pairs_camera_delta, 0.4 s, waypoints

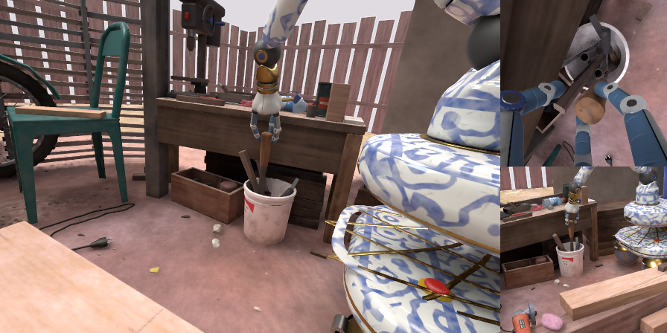R 56 -101 822, 5 78 62, -38 59 -71, 38, tips 0 -33 147, 21 11 153, -21 11 153. Camera 547, 10 -94 -31

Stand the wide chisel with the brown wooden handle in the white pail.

position x=-10 y=+95 z=+32 rotation rx=+0.0 ry=-0.1 rz=+0.1 grip=-15 thumb thumb_x=+0 thumb_y=+0 thumb_z=+1 index index_x=-11 index_y=-2 index_z=-3 middle middle_x=+11 middle_y=-2 middle_z=-3
